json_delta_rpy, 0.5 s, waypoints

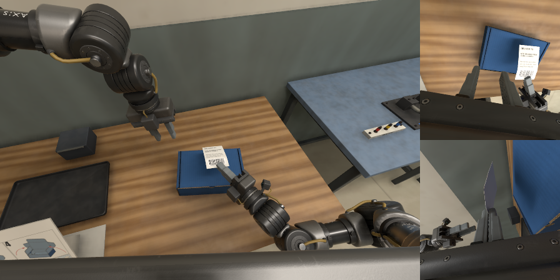R 405 -46 162, 79 61 -5, -10 5 -99, 0. L 460 122 270, 0 -16 -99, 4 -99 16, 36. Base. Head -2 53. Camera 125 -3 694, 59 -2 -80, -3 -100 0

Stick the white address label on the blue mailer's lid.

{"right": {"position": {"x": -9.1, "y": 22.8, "z": -53.0}, "rotation": {"roll": -2.4, "pitch": -5.8, "yaw": -5.3}}, "left": {"position": {"x": 28.9, "y": -108.7, "z": -109.8}, "rotation": {"roll": 7.7, "pitch": 0.1, "yaw": 0.0}}, "base": {"forward": -0.1, "left": 0.0, "turn_left": 0.0}}
